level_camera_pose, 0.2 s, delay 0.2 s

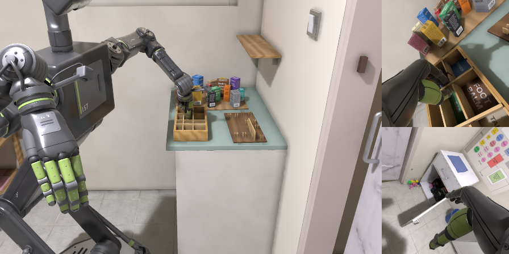R -219 364 492, -1 100 0, 59 0 -81, 96, tips 15 -12 123, 21 106 124, 4 106 125, -13 107 122, -28 104 102. L -9 665 1444, 0 100 3, -4 3 -100, 0, tips 15 -39 124, 21 -55 125, 4 -54 125, -10 -40 66, -21 -39 60. Base. Camera 708, 0 45 89, 100 0 0
R445591373499600500559500419096t500500500i500500500m500500500r500500500l500500500 L498666611500600503496503400000t500500500i500500500m500500500r500500500l500500500 B500500500

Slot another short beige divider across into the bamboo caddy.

L498666611500600503496503400003t500502500i499498500m500498500
